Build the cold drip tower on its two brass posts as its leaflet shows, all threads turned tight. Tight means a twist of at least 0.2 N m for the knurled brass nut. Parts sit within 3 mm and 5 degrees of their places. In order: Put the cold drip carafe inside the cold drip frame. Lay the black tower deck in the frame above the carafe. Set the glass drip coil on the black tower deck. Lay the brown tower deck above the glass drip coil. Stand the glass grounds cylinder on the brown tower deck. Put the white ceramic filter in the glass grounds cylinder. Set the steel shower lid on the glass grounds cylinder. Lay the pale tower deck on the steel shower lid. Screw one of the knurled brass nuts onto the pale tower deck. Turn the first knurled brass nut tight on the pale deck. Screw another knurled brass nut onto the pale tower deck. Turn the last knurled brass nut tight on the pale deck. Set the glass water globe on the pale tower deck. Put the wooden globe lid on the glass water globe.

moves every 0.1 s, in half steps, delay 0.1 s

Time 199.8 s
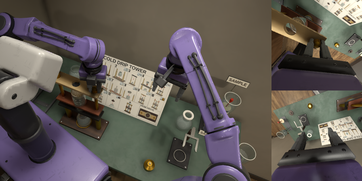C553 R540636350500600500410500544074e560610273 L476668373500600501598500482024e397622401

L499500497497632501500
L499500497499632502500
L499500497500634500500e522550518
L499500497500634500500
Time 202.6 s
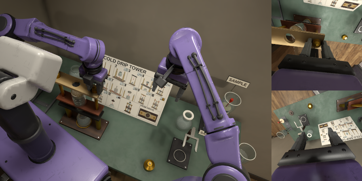C553 R540636350500600500410500544074e560610274 L476669373500600500595500469035e398624402

L500500500500368500500
L500498500500368500500e488456470
L500498500500368500500
L500498500500368500500
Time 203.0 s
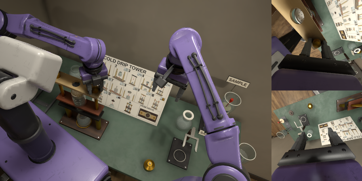C553 R540636350500600500410500544074e560610274 L476669373500600500587500549035e396615397

L500500500500368500500e490454462
L498500499500368500500
L498500499500368500500e493456457
L500498500501370498500
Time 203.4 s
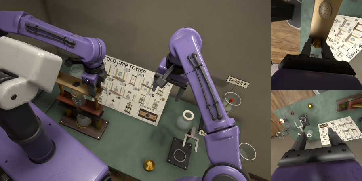C553 R540636350500600500410500544074e560610274 L476669373500600500522500598035e394607390

L500498500500386500500e498462460
L500498500500412500478e499484481
L500500500500472500500
L501502498500532500500e502524529
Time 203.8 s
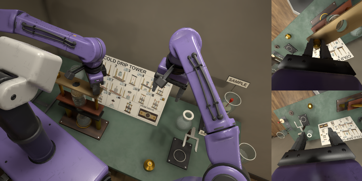C553 R540636350500600500410500544074e560610274 L475668373500600500457500590025e393600383

L501502498500586500500
L501502498500616500500
L501502498500632500500e507552548
L501500498500636500500
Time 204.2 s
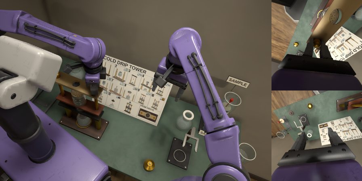C553 R540636350500600500410500544074e560610274 L475668373500600501506499600025e394605388

L501500498500636500500
L501500498497636501500e512552539
L501500498499636502500
L501500498499636502500
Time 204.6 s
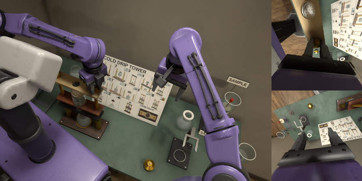C553 R540636350500600500410500544074e560610274 L475668373500600501578500562025e395614396

L501500498498634499500e514550531
L501500498498634499500
L501500498500636500500e518554529
L500502500500630500500
